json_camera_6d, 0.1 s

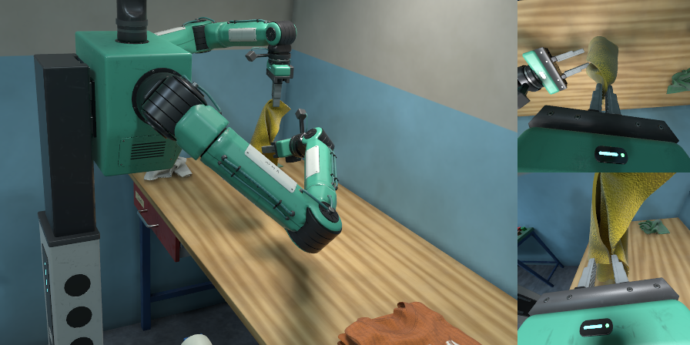R 36 -73 1790, -62 2 79, 77 -20 61, 30. L 52 -215 1807, -6 93 37, -21 -38 90, 7. Base. Camera 1696, 6 -93 -37
{"right": {"position": [0.036, -0.073, 1.790], "rotation": [-0.170, -0.980, -0.105, 0.769, -0.198, 0.608], "gripper": 0.030}, "left": {"position": [0.052, -0.215, 1.807], "rotation": [-0.977, 0.020, -0.214, -0.206, -0.378, 0.903], "gripper": 0.007}, "base": [0.000, 0.000, 0.000]}

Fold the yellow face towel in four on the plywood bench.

{"right": {"position": [0.036, -0.073, 1.790], "rotation": [-0.170, -0.980, -0.105, 0.769, -0.198, 0.608], "gripper": 0.030}, "left": {"position": [0.051, -0.216, 1.807], "rotation": [-0.978, 0.017, -0.210, -0.201, -0.379, 0.904], "gripper": 0.005}, "base": [0.000, 0.000, 0.000]}
